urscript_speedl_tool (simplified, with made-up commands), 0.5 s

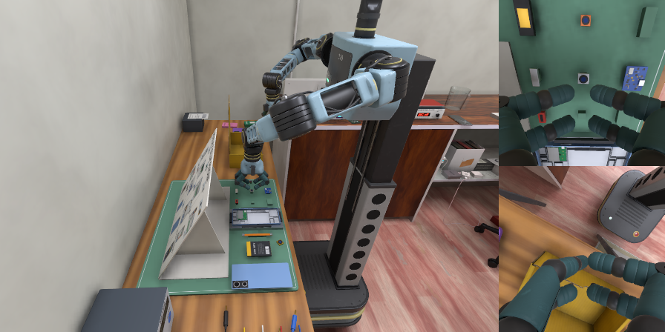R 131 536 1212, 12 99 8, 55 0 -84, 0, tips 1 0 133, 19 13 106, -19 13 105, -19 -12 105. L 19 634 833, 1 100 0, 100 0 7, 13, tips 19 15 109, 19 -14 109, -19 -14 109, -19 14 109. Base. Camera 676, 1 54 84, 100 -2 0

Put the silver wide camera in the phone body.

right: speedl(in_tool([0.000, 0.000, 0.000, 0.00, 0.00, 0.00]), a=5)
right: rq_move(255)
right: set_thumb([0.000, 0.000, 0.000])
right: set_index([0.000, 0.000, 0.000])
right: set_middle([0.000, 0.000, 0.000])
right: set_ring([0.000, 0.000, 0.000])
left: speedl(in_tool([-0.001, 0.001, 0.008, 0.01, -0.01, 0.00]), a=5)
left: rq_move(226)
left: set_thumb([0.000, 0.000, 0.000])
left: set_index([0.000, 0.000, 0.000])
left: set_middle([0.000, 0.000, 0.000])
left: set_ring([0.000, 0.000, 0.000])
set_base([0.000, 0.000, 0.000])
